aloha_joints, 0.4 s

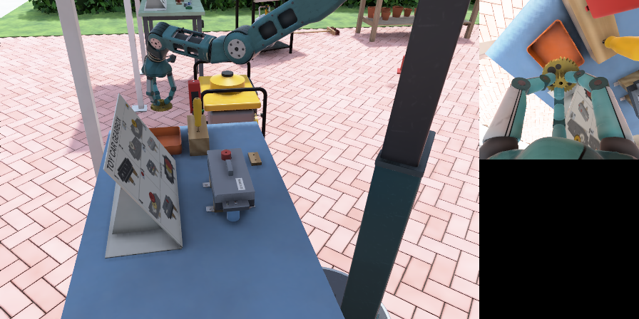R joints -6 47 49 -23 -63 -142, 678 27 188, 0 0 -100, -89 46 0, 17, tips 0 -15 152, 17 10 153, -14 8 153. Torso joints 817. Base. Camera -162 962 727, 41 -74 -54, -87 -50 1
[-0.110, 0.827, 0.848, -0.409, -1.104, -2.475, 0.12, 0.000, -0.015, 0.152, 0.017, 0.010, 0.153, -0.014, 0.008, 0.153, 0.817, 0.000, 0.000, 0.000]

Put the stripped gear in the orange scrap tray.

[-0.110, 0.826, 0.846, -0.410, -1.102, -2.474, 0.02, 0.000, -0.007, 0.148, 0.006, 0.001, 0.147, -0.005, 0.003, 0.148, 0.771, 0.000, 0.000, 0.000]
